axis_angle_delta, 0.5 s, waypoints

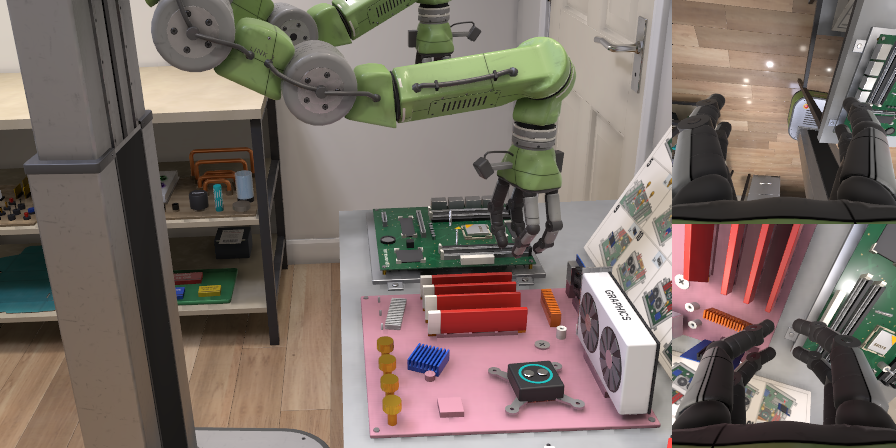R 545 -107 75, -7 -3 -100, -46 89 0, 19, tips 18 -18 147, 18 18 147, -18 18 146, -18 -18 146. L 435 356 169, 0 0 -100, 13 -99 0, 126, tips 18 74 147, 18 -74 147, -18 -74 147, -18 74 147. Base. Camera 368 -1186 588, -8 91 -41, 100 7 -4

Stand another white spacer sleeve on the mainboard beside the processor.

right position: 1.3 -8.3 0.2; rotation: 0.01 -0.05 -1.00 44.0; thumb: 0.0 0.0 0.0; index: 0.0 -0.1 0.0; middle: 0.0 0.0 0.0; ring: 0.0 0.0 0.1
left position: 0.0 0.0 0.0; rotation: 0.99 0.11 -0.07 0.1
base: 0.0 0.0 0.0
